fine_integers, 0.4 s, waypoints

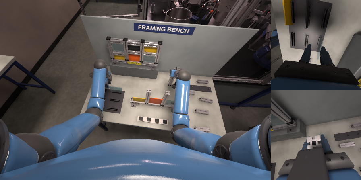R 642 -305 239, 70 -11 -71, -15 -99 0, 34. L 579 212 165, -1 0 -100, 99 -16 0, 32. Base. Camera 98 0 909, 50 0 -86, -1 -100 0
64192,-30546,23940,28392,-2111,11798,3415,57927,21181,16475,-23967,-20305,103,3243,0,0,0

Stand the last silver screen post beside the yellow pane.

60886,-16127,27419,28400,-2096,11838,2415,57918,21138,16515,-23950,-20312,45,3243,-4,-10,-3
